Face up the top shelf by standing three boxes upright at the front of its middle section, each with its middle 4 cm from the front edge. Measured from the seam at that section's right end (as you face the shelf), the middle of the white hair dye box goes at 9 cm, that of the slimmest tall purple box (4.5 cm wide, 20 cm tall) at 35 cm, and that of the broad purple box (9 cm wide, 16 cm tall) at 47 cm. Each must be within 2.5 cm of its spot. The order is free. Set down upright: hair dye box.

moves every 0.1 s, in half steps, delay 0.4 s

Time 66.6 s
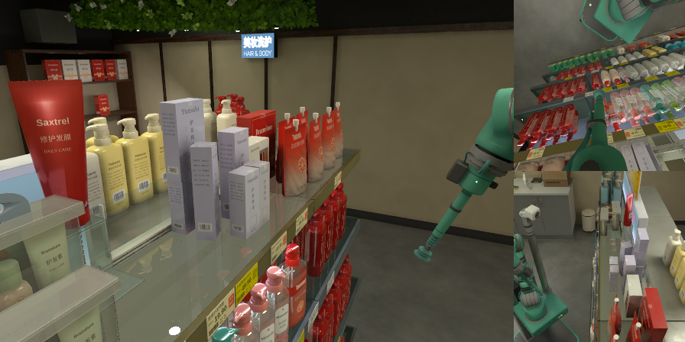C518 R581595402468593517447497415040e595572307

hold
R497496507504494501500
R493492517508484499500
R486486530514472499500
R478478543523462498500
R473474548527456499500
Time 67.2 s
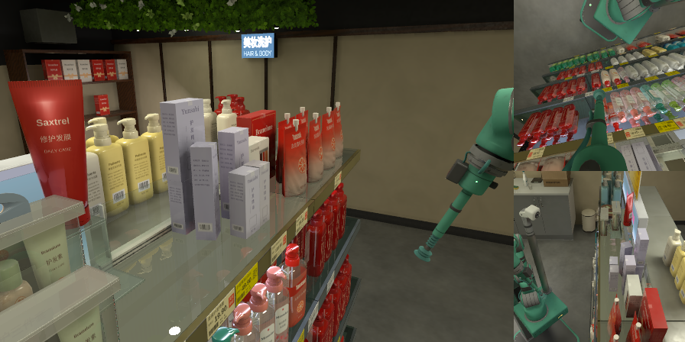C518 R580595402468593517447497415040e595572307

R468472549529452499500
R466472551531452500500
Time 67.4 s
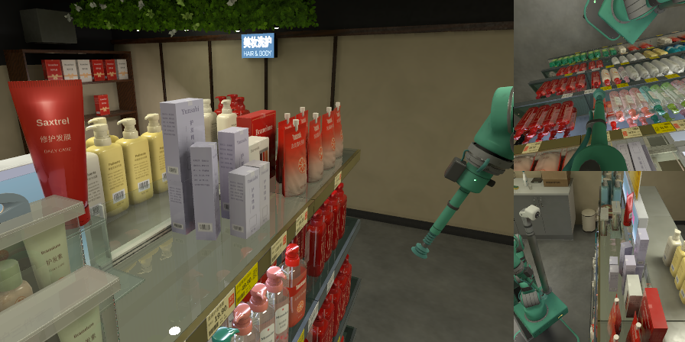C518 R579594405467592519454501411040e595572308

R462470550533454500500
R461468548533454498500
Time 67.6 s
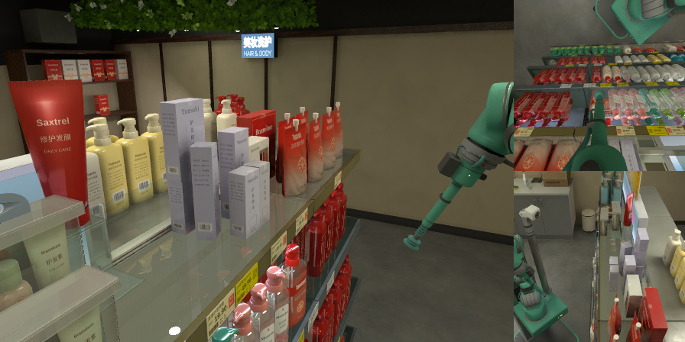C518 R577591410464591522469510406040e596571311

R459466547533454498500
R457466547535456500500
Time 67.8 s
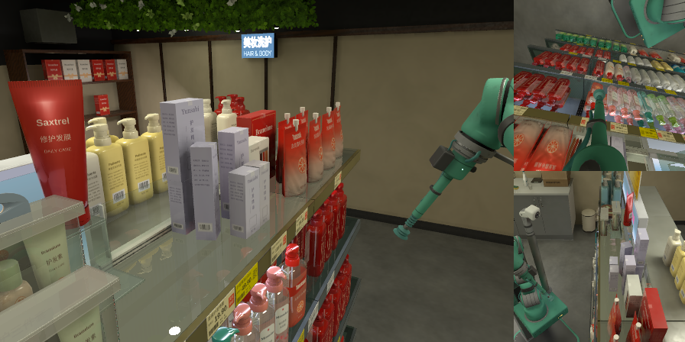C518 R573588415460589524487521403040e597571314

R455464546536456501500
R451462544536456501500
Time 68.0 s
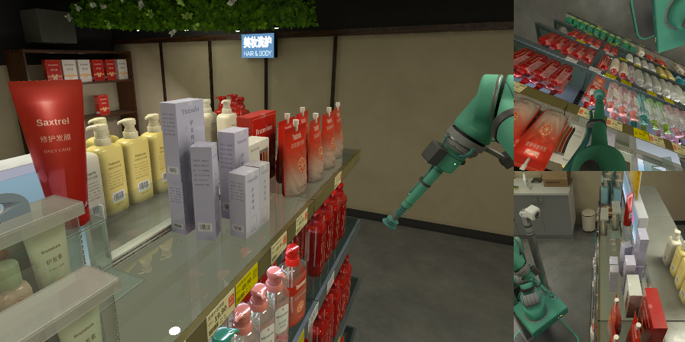C518 R568585420456586527505532406040e597570317

R449462543536458501500
R448460541538458501500
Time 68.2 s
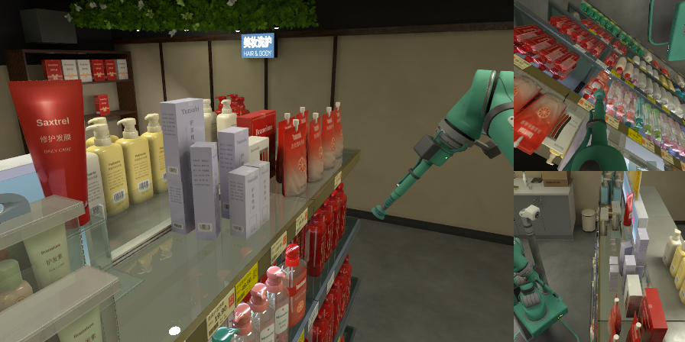C518 R564581426452583530521544413040e598570321

R448456539540460501500
R446456539542462502500
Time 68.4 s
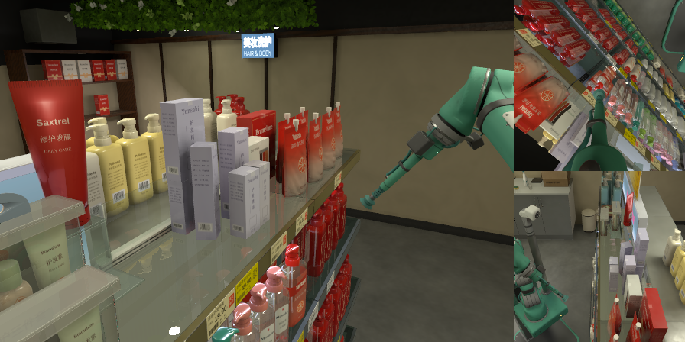C518 R558577431447579532536555424040e598569324

R442454536544462502500
R438456537543468508500
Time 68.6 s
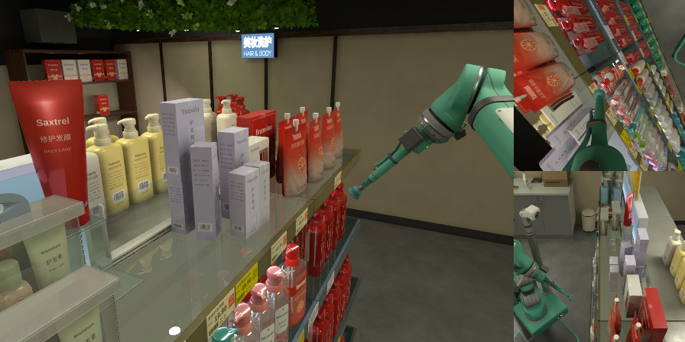C518 R553573435442574534547564439040e598569328

R432464538541474518500
R433476534537484529500
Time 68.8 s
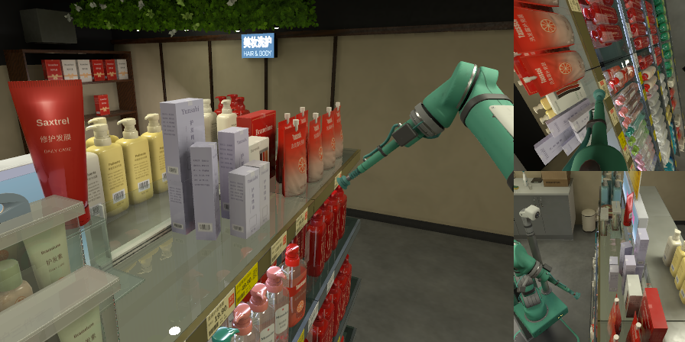C518 R546569440437569536555572458040e598569332

R439488531528494538500
R444496526521500539500
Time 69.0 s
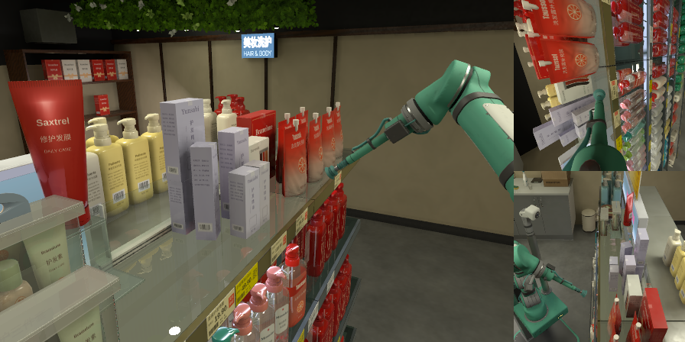C518 R540564444431562537559578479040e598569335

R448498527519502538500
R452496526518500536500
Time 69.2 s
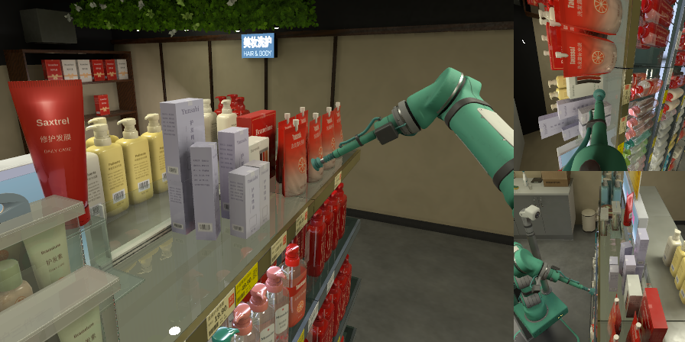C518 R532560448423551539554584496040e598569336

R457498525516500534500
R463498522513500529500
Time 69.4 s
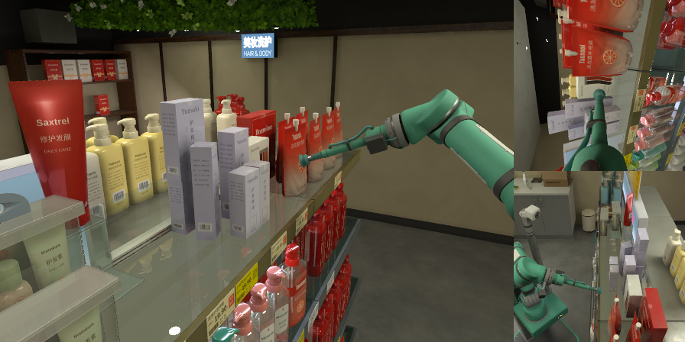C518 R525560451416536542541591505040e598569332

R471498515510500520500
R486498508506500511500
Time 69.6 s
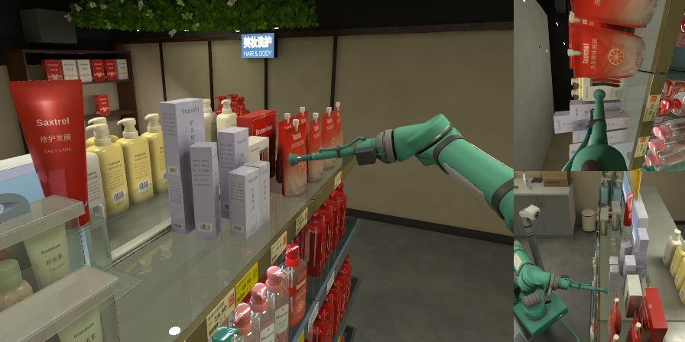C518 R519560454413521544529595511040e598569329

R498498502
hold
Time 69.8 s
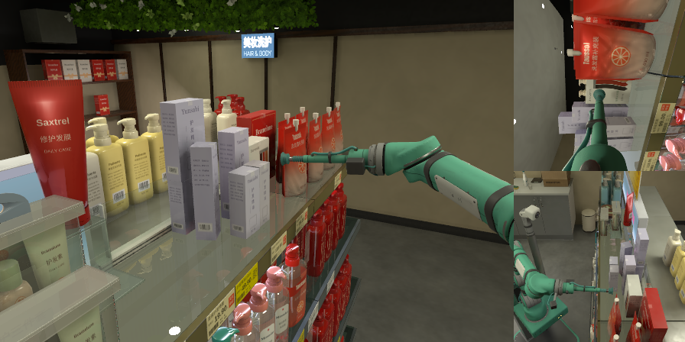C518 R515560457411508545517597517040e599569329

hold
R500498500
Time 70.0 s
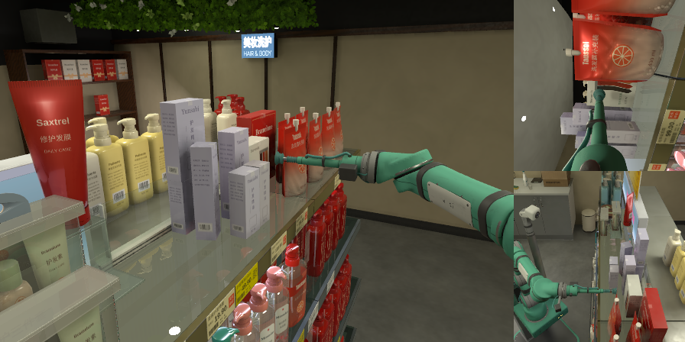C518 R512560458411501545511597520040e598570330

hold
hold
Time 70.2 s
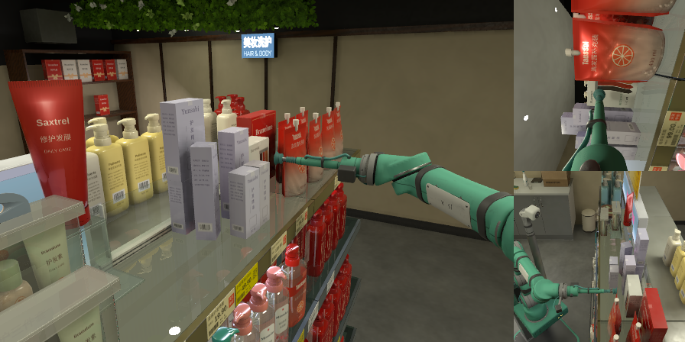C518 R512560458411500545510597520040e598570330

R502496500
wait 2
R498498502500502500460
R480494507
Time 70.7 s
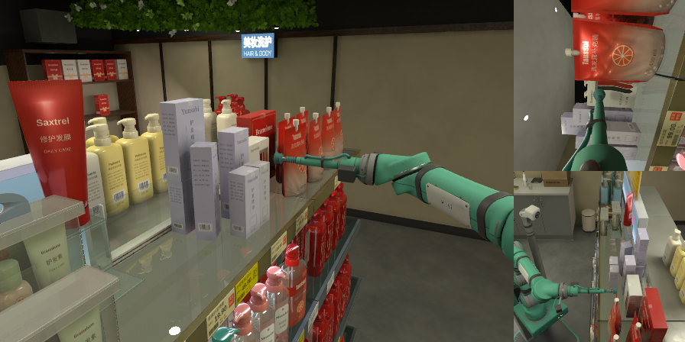C518 R512560458411500545510597520040e598570330

R463492513
R460494517
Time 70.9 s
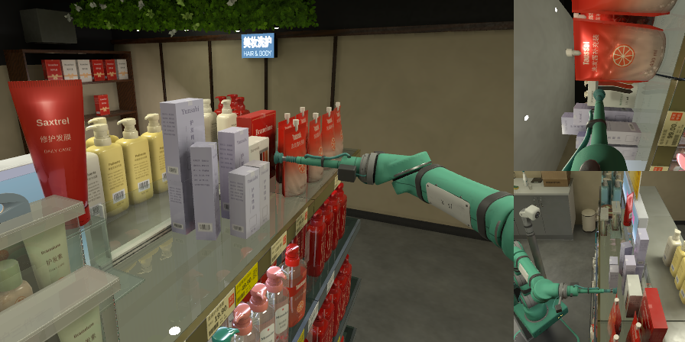C518 R512559458411500545510597520040e598570330

R466496516
R475496514
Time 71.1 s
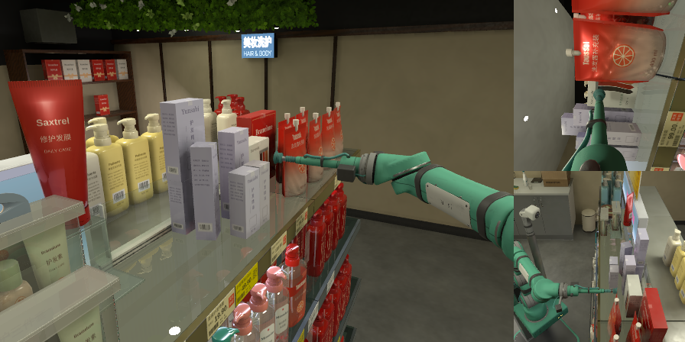C518 R511559459411500546511597520040e598570330

R482498509
R491498504
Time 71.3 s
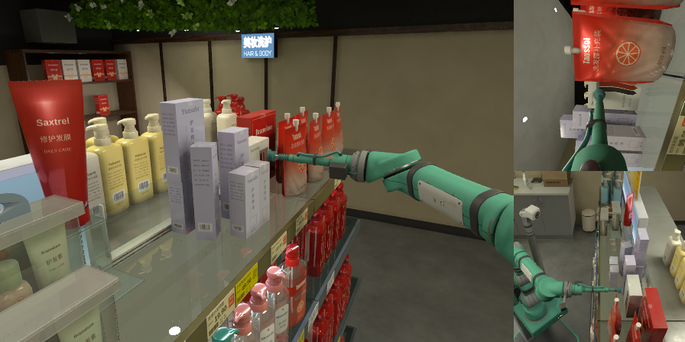C518 R506559460411500546511597520000e598570332

R496494501
R498490502
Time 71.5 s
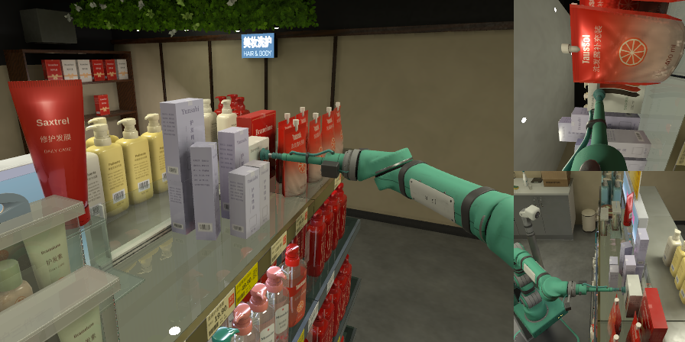C518 R503558462411500546511597520000e597570335

R502482500
R502486500
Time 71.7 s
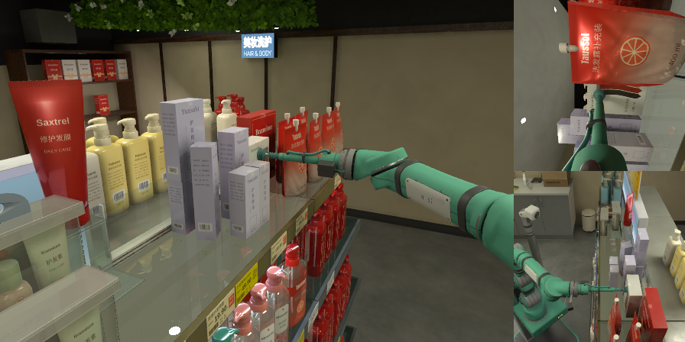C518 R502558463411500546511597520000e597570336

R498494502
hold
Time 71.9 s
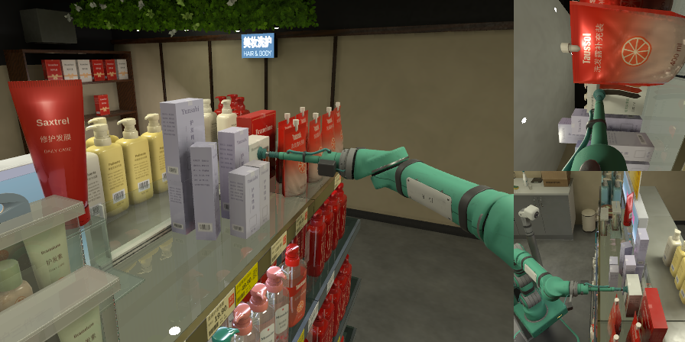C518 R502557462411500546511597520000e597570337

hold
hold
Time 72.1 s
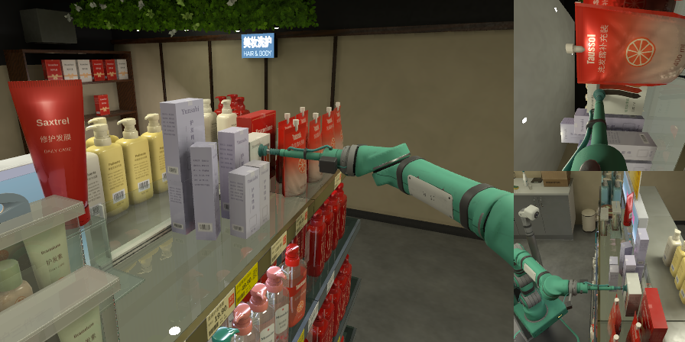C518 R503555462411500546511597520000e597570337

hold
R496500501
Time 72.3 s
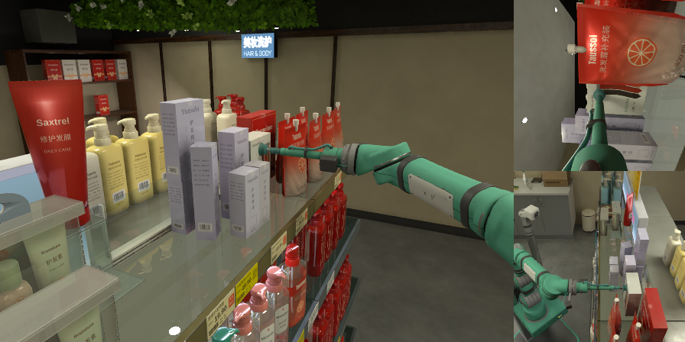C518 R503555462411500546511597520000e597570337

R493502503
hold
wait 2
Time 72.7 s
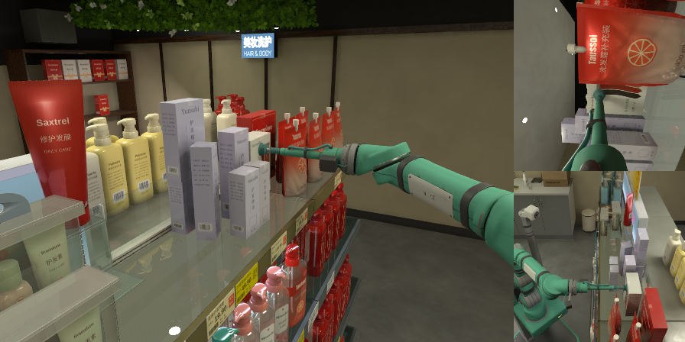C518 R503555462411500546511597520000e597570337

R498482502500500502500
R502464502
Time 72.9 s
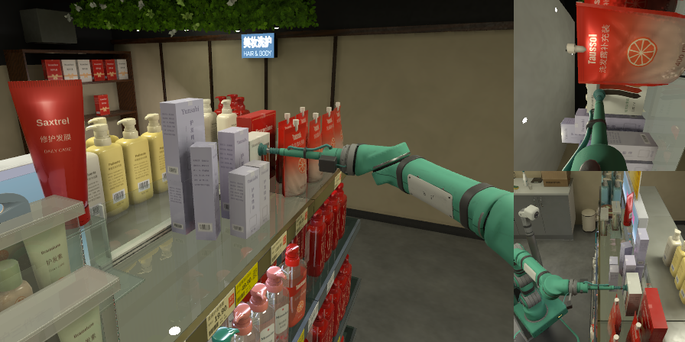C518 R502555462411500546511597520000e597570337

R504454503
R504448503
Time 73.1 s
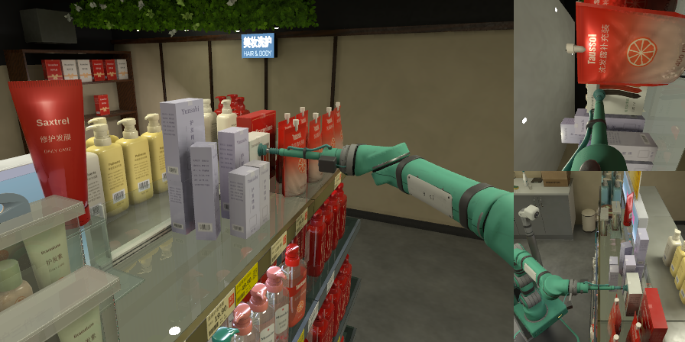C518 R502555462411500546511597520000e597570337

R502442502
R502436502
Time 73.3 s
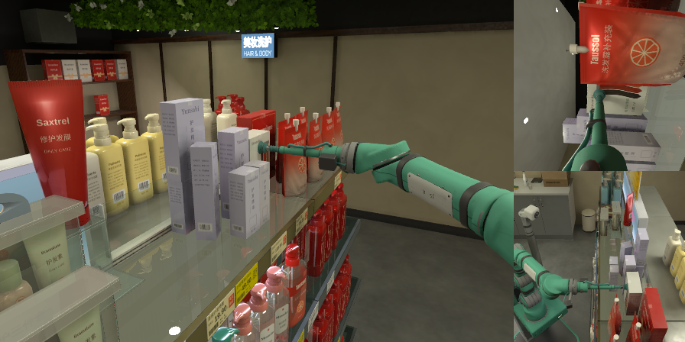C518 R502553462411500546510597520000e597570337

R504430503502502500500
R504428503
